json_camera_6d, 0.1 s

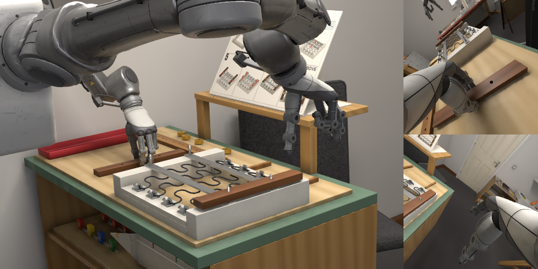R 203 12 1266, 5 96 26, 82 -19 54, 104, tips 9 -10 133, 26 112 135, 7 113 135, -11 43 72. L -172 70 1900, 5 96 26, -55 -19 81, 32, tips 14 -25 134, 25 -73 136, 7 -73 136, -11 -43 71. Base. Camera 592, -5 -96 -26
{"right": {"position": [0.203, 0.012, 1.266], "rotation": [-0.573, -0.190, 0.797, 0.818, -0.191, 0.543], "gripper": 0.104, "thumb": [0.009, -0.010, 0.133], "index": [0.026, 0.112, 0.135], "middle": [0.007, 0.113, 0.135], "ring": [-0.011, 0.043, 0.072]}, "left": {"position": [-0.172, 0.070, 1.900], "rotation": [-0.831, 0.185, -0.525, -0.554, -0.195, 0.809], "gripper": 0.032, "thumb": [0.014, -0.025, 0.134], "index": [0.025, -0.073, 0.136], "middle": [0.007, -0.073, 0.136], "ring": [-0.011, -0.043, 0.071]}, "base": [0.000, 0.000, 0.000]}

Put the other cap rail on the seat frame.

{"right": {"position": [0.203, 0.012, 1.266], "rotation": [-0.574, -0.190, 0.797, 0.818, -0.192, 0.543], "gripper": 0.104, "thumb": [0.009, -0.010, 0.133], "index": [0.026, 0.112, 0.135], "middle": [0.007, 0.113, 0.135], "ring": [-0.011, 0.043, 0.072]}, "left": {"position": [-0.172, 0.070, 1.900], "rotation": [-0.831, 0.185, -0.525, -0.554, -0.195, 0.809], "gripper": 0.015, "thumb": [0.015, -0.042, 0.130], "index": [0.024, -0.066, 0.134], "middle": [0.007, -0.066, 0.133], "ring": [-0.011, -0.043, 0.069]}, "base": [0.000, 0.000, 0.000]}
